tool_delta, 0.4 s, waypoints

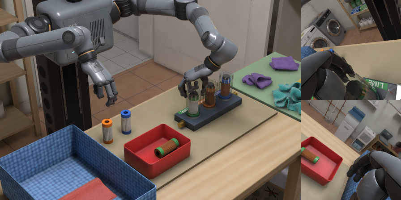R -161 912 1440, 0 100 0, 65 0 -76, 49, tips 17 14 123, 26 79 125, 6 80 125, -13 40 67. L 160 1014 1631, 0 100 0, 100 0 -1, 49, tips 20 -13 124, 26 -79 125, 6 -78 125, -14 -43 56. Base. Camera 1990, 0 54 84, 100 1 0

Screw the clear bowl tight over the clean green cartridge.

R499500500t500500500i500500500r500500500 L500499499500500511485t494460488i498520496m500519494r500500500 B500500500
